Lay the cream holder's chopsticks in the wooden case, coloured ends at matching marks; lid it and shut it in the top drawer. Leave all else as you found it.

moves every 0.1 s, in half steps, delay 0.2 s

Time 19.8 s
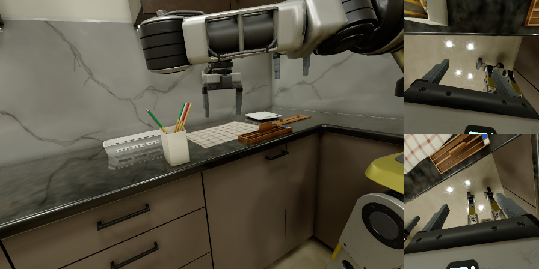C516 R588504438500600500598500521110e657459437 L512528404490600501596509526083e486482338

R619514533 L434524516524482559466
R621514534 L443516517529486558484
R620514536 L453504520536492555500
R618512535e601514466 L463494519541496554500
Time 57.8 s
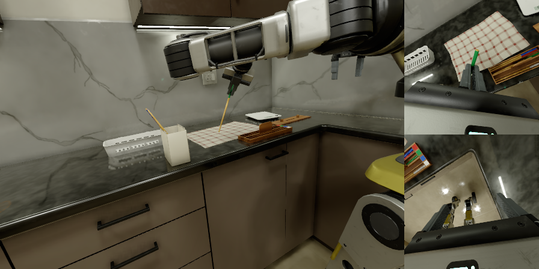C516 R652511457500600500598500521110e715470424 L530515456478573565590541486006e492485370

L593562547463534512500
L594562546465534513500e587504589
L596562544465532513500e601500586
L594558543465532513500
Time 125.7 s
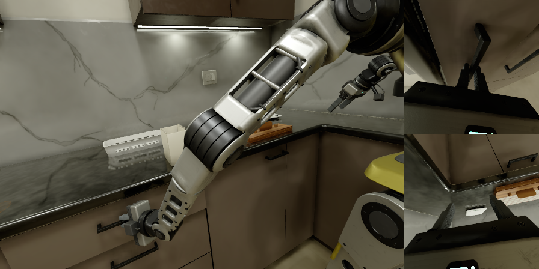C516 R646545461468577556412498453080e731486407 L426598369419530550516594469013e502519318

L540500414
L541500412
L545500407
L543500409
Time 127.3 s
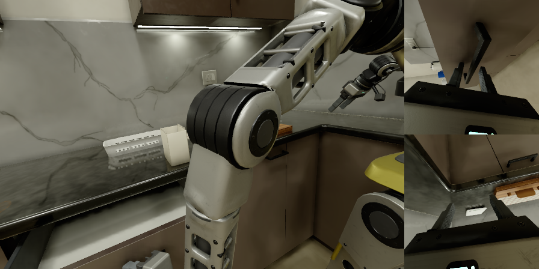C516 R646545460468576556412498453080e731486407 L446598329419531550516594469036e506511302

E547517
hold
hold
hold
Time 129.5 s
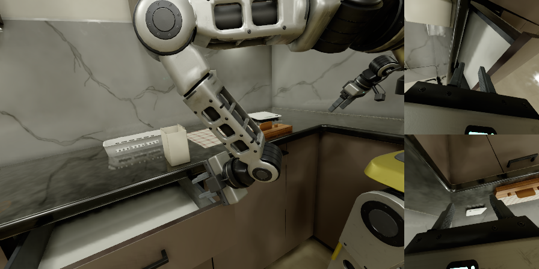C516 R646545460468576556412498453080e731486408 L490567365435554553535584458031e487478331

L568498609491510487500e518588467
L567500607489510488500e526614481
L567500607486510488500
L571498606483510487500
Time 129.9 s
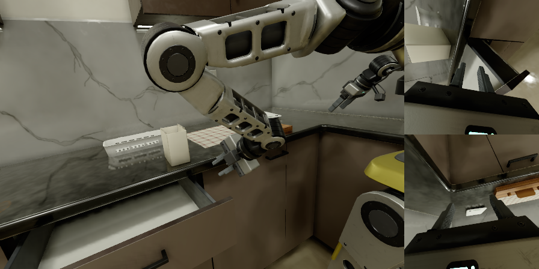C516 R646545460468576556412498453080e731486407 L506566389443563553540578451028e489491324

L573494605482512486497
L576490603481512484500
L577488600479512485500
L580482598479512485500
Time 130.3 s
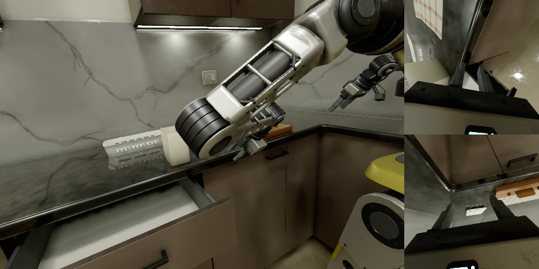C516 R646545460468576556412498453080e731486407 L521566413454574549543567439026e500521331

L582476594479512485500
L584474590478512484500
L584470590478512484500
L585466587477510485500
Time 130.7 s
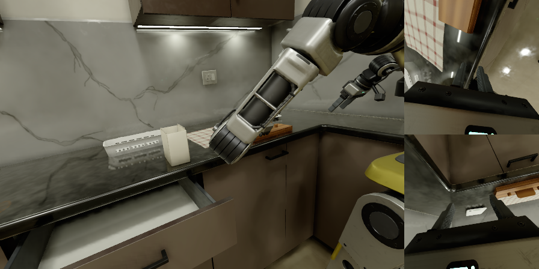C516 R646545460468576556412498453080e731486407 L539562434467586539544550426025e514535359

L587464583476510483500
L588460582477510482500
L586458579478510484500
L585458574478508484500
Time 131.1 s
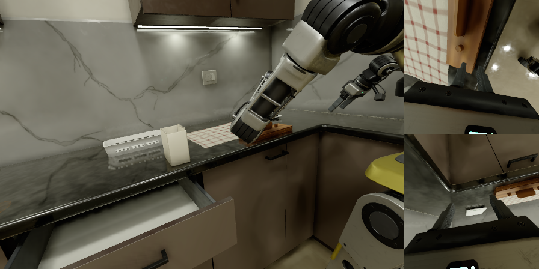C516 R646545460468576556412498453080e731486407 L561554456483596522542527413025e536529392

L580458570478508484500
L570462560481508487500
L557468548486506491500
L534482530493502493500
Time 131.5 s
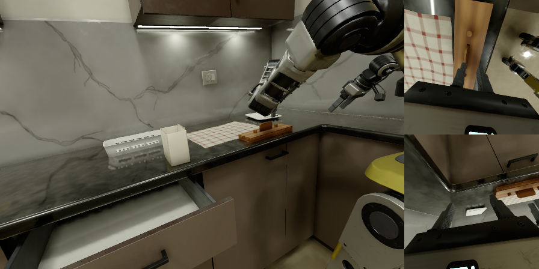C516 R646545460468576556412498453080e731486407 L577545470495600507538508408025e550516406

hold
L497502502
hold
hold
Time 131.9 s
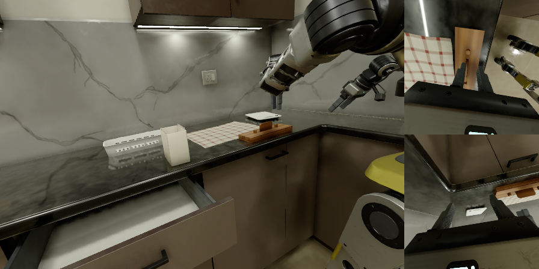C516 R646545460468576556412498453080e731487407 L586541477500600499536499407025e560504413

hold
hold
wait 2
B500500503
B500500514
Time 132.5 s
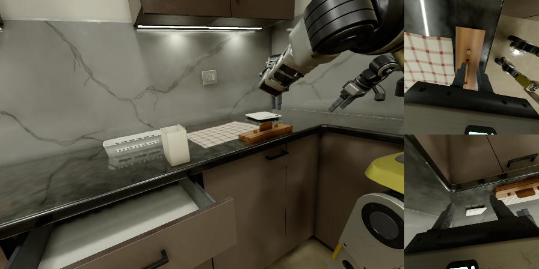C516 R646545460468576556412498453080e731486407 L585541477500600500536500407025e559504412

B500500529
L496502501 B500500537
R497500499 B500500532
L500500500 B500500516
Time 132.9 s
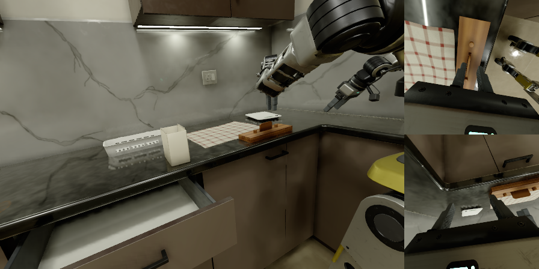C516 R639545462465576554415498448080e728486412 L577541475500600500542500409025e556504410

R503500501 L504498500
hold
hold
hold
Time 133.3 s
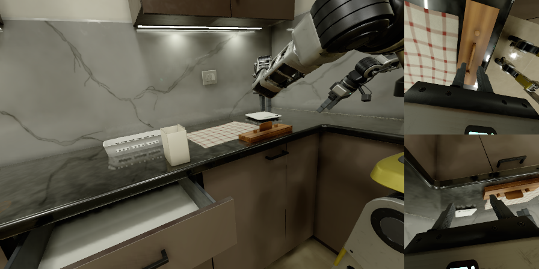C516 R634545463463576552417498444080e723487419 L572541473500600500546500411025e552504406

L500522500
L498544501
L497548499
L497538499
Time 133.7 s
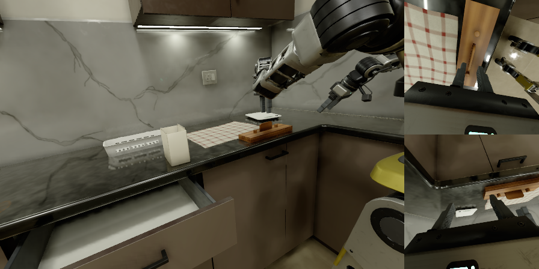C516 R634545463463576553417498444080e723486419 L572544473500600500545500411025e552505406

L497520499
L500506500
hold
hold
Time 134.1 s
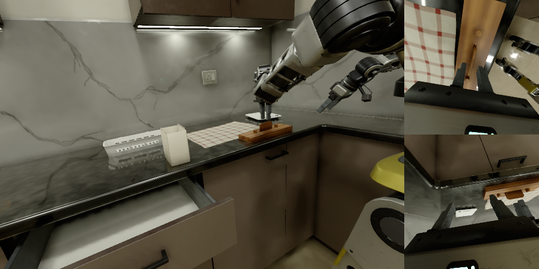C516 R634545463463576553417498444080e723486419 L571551473500600500546500411025e552508404

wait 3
L502498499
hold
L500500500
hold
hold
L500522500500498500500
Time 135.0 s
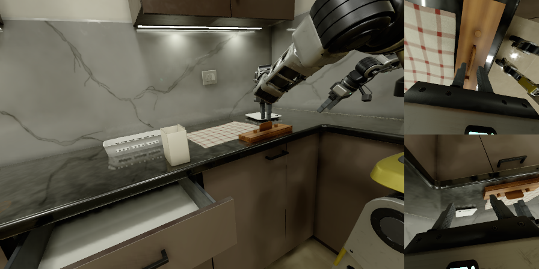C516 R634545463463576553417498444080e723486419 L572551473500600500546500411025e553508404

L498544501500498500497
L498552501
L500546500503500501496
L502532499
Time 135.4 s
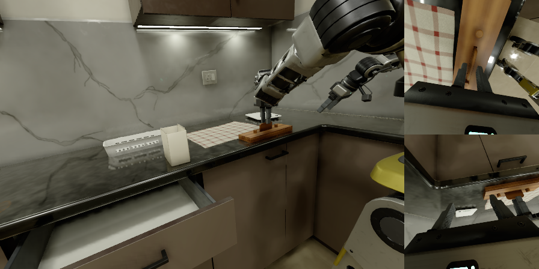C516 R634545463463576553417498444080e723486419 L571558473500600500546500411022e553511404

L500518500500500500500
hold
L500502500
L500500500500500500482
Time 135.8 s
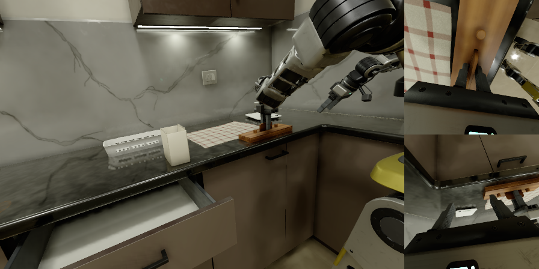C516 R634545463463576553417498444080e723486419 L571563473500600500546500411018e554512403

hold
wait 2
L497496499
L493472492
L485446481501500502500
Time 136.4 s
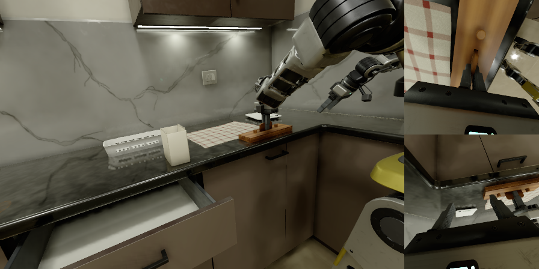C516 R634545463463576553417498444080e723486419 L571563473500600500546500411006e554512403

L464454454504500502500
L444476426504500502500
L432492414502500503500
L432498414503500505500e411536433
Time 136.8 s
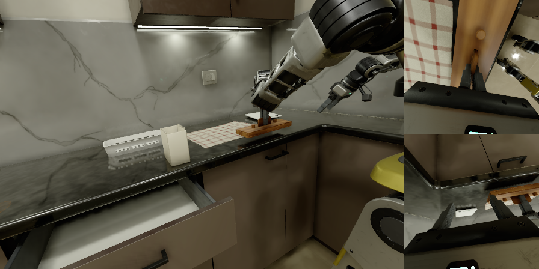C516 R634545463462576552417498444080e723486419 L566555465498600502546503411006e543520396

L432502417503498505500e396512431
L431502415502500503500e392494428
L429500416501500502500e394478425
L430500418501500502500e399464420
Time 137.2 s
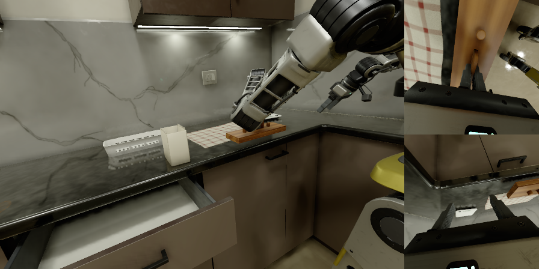C516 R634545463462576552417498444080e723486419 L552555449495600505547507412006e527525385

L428500419502500503500e406454416
L426500420e420458410
L426498420501498502500
L425498421502498503500
